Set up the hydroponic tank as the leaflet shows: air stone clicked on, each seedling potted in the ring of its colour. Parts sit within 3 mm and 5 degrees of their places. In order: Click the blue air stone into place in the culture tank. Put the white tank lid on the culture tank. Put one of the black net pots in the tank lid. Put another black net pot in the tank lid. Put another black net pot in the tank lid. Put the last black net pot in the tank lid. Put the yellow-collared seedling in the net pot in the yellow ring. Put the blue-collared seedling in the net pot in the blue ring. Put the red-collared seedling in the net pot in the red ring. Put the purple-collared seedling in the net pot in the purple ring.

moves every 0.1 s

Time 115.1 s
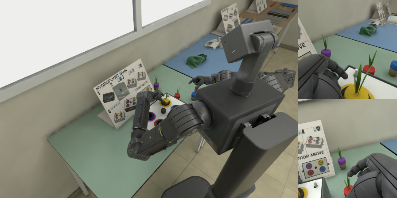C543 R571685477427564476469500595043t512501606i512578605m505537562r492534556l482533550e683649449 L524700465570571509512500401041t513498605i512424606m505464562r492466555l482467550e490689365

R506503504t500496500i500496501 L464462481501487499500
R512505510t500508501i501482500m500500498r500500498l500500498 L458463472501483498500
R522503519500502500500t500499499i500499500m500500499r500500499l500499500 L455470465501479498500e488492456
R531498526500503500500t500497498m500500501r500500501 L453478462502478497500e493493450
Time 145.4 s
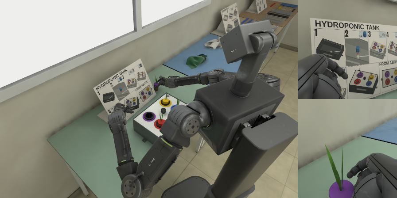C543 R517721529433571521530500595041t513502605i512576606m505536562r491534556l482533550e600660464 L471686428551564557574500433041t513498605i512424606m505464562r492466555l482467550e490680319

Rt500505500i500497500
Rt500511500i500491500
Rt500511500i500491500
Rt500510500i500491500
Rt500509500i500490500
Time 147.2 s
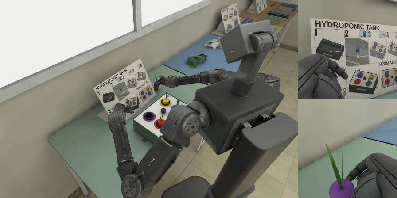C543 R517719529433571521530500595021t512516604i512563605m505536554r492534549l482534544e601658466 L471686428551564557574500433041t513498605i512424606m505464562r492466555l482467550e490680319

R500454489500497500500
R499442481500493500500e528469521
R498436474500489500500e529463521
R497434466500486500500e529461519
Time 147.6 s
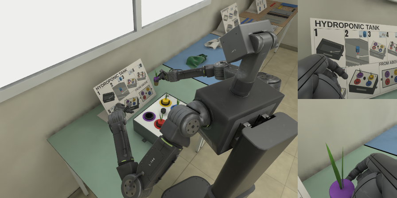C543 R516703524432571518525500597022t512516604i512563605m505537553r492534547l482534543e609649472 L471686428552564557574500433041t513498605i512424606m505464562r492466555l482467550e490680319

R496437459500483500500r500501500l500501500e528463515
R494444450500481500500e522466512
R493452443499480500500
R492463435499479500500
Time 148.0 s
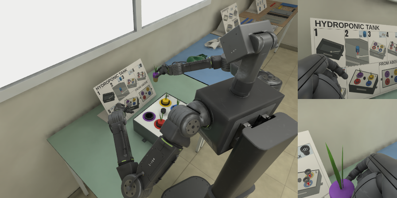C543 R514685509430571505506499600022t512516604i512563605m505537553r492535548l482535543e616638476 L472686428552564557574500433041t513498605i512424606m505464562r492466555l482467550e490680319

R492473431499478500500e508485503
R491483427500478500500e503491501
R491490426500478500500e498494500
R490496425499478500500e493499499
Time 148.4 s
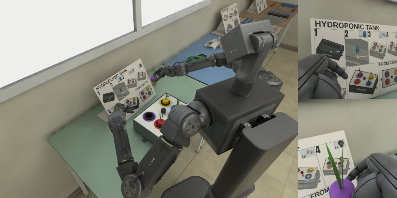C543 R510678487431571489484499599022t512516604i512563605m505537553r492535548l482535543e619634477 L472686428552564557574500433041t513498605i512424606m505464562r492466555l482467550e490680319

R490500424499478500500e491500499
R490503424499479500500e485505497
R490506424500481500500e481507496
R490511426500483500500e477512494
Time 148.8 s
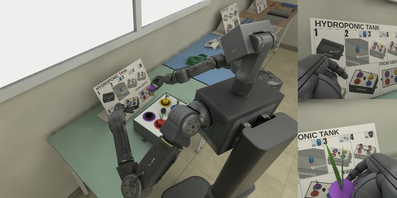C543 R507679463435571473462500593022t512516604i512563605m505537553r492535548l482535543e615635476 L471686428551564557574500433041t513498605i512424606m505464562r492466555l482467550e490680319

R491515430500485501500e475516492
R492519438499489501500e475521490
R494522449e477523489
R497522463499497500500
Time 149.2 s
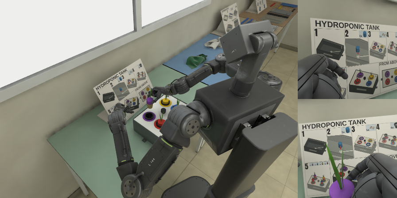C543 R503684442439571465450500587022t512516604i512563605m505537553r492535548l482535543e607641474 L471686428551564557574500433041t513498605i512424606m505464562r492466555l482467550e490680319

R499520476
R500514487500499500500
R501508494
hold
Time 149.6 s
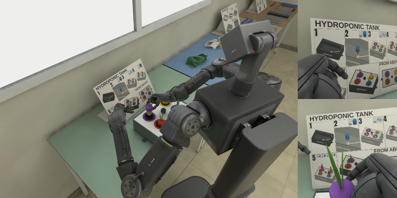C543 R503690436439571464449500586022t512516604i512563605m505537553r492535548l482535543e604646471 L471686428551564557574500433041t513498605i512424606m505464562r492466555l482467550e490680319

hold
hold
R501505499
R501512498
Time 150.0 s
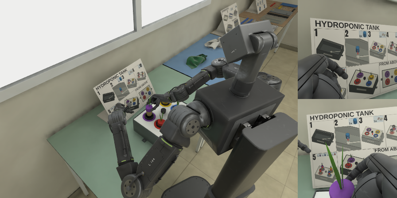C543 R503691436439571464449500586022t512516604i512563605m505537553r492535548l482535543e604647471 L471686428551564557574500433041t513498605i512424606m505464562r492466555l482467550e490680319

R502521498
R502527499e500517494
R502529500e500517494
R502528500e500516494
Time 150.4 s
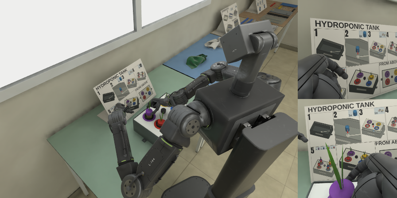C543 R503699435439571464449500586022t512516604i512563605m505537553r492535548l482535543e604652470 L471686428551564557574500433041t513498605i512424606m505464562r492466555l482467550e490680319

R502521500
R502514500
hold
hold
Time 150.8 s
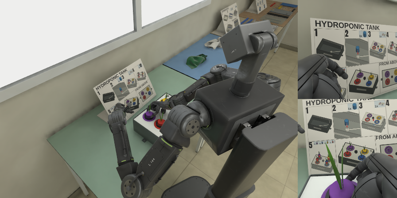C543 R503704436439571464449500586022t512516604i512563605m505537553r492535548l482535543e604655468 L471686428551564557574500433041t513498605i512424606m505464562r492466555l482467550e490680319

R501501499
R501500499
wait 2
Rt501507499i501493499
Rt500499500i500499500
Ri500501500
Rt500499500i500502500
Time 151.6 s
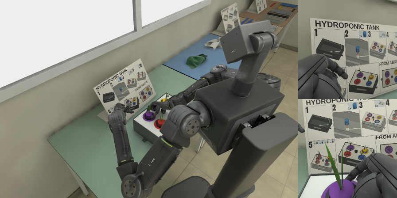C543 R503704435439571464449500586024t512514604i512564605m505537553r492535548l482535543e604656468 L471686428551564557574500433041t513498605i512424606m505464562r492466555l482467550e490680319

Rt500499500i500502500
Rt500498500i500502500
Rt500492500i500508500m500499504r500499502l500498502
Rt500490500i500510500m500499506r500499505l500499502
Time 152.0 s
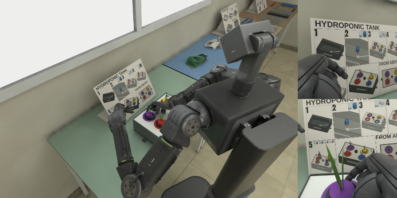C543 R503704435439571464449500586029t512511604i512568605m505537554r492535548l482535544e604656468 L471686428551564557574500433041t513498605i512424606m505464562r492466555l482467550e490680319

Rm500499506l501498504
Rm500500505l500500503
Rr500500502l500500502
Rm500500502l500500501
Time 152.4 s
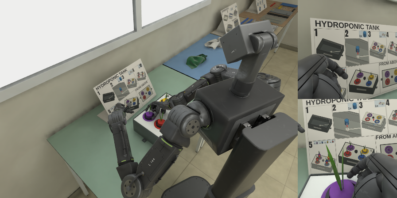C543 R503704435439571464449500586041t512503604i512576605m505536561r492534553l482534548e604656468 L471686428551564557574500433041t513498605i512424606m505464562r492466555l482467550e490680319

Rr500500502l500500501
Rm500500501l500500501
Rl500500501
Rr500500501
Rl501499502
hold
R502498500
R505491502
R508482504
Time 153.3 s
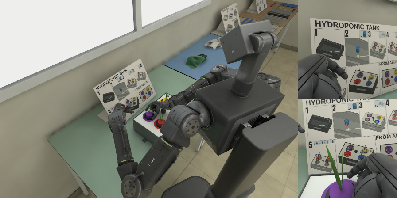C543 R503704436439571464449500586041t512503604i512576605m505536562r492534555l482533550e604655469 L471686428551564557574500433041t513498605i512424606m505464562r492466555l482467550e490680319

R511470506e509478511
R513459507e511470514
R515447508e512462515
R515439508e512457514
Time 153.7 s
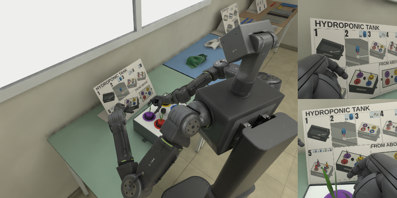C543 R506692438439571464449500586041t512503604i512576605m505536562r492534555l482533550e608647472 L471686428551564557574500433041t513498605i512424606m505464562r492466555l482467550e490680319

R516434508e516453514
R516433508e516451511
R518435509e519450509
R520440510
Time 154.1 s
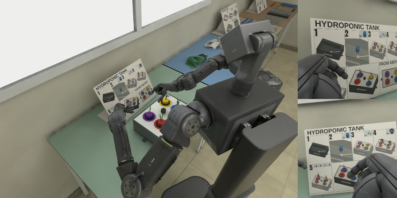C543 R511672441439571464449500586041t512503604i512576605m505536562r492534555l482533550e613632476 L471686428552564557574500433041t513498605i512424606m505464562r492466555l482467550e490680319

R524451512
R526465514
R524484513
R518498509
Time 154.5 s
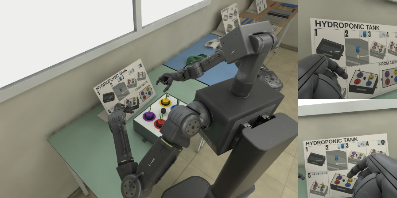C543 R518659445439571464449500586041t512503604i512576605m505536562r492534555l482533550e623623478 L471686428551564557574500433041t513498605i512424606m505464562r492466555l482467550e490680319

R511504504
R505504502
hold
hold
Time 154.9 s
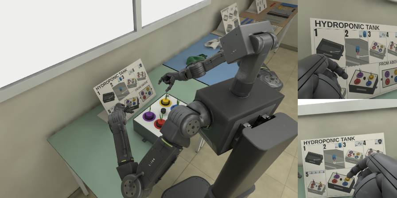C543 R521660446439571464449500586041t512503604i512576605m505536562r492534555l482533550e626624478 L471686428551564557574500433041t513498605i512424606m505464562r492466555l482467550e490680319

hold
hold
hold
hold
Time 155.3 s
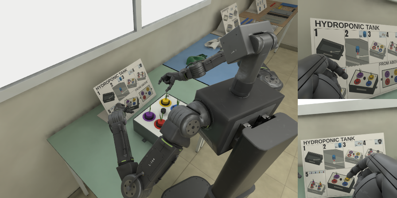C543 R521660446439571464449500586041t512503604i512576605m505536562r492534555l482533550e626624478 L472686428551564557574500433041t513498605i512424606m505464562r492466555l482467550e490680319

hold
R502500500
hold
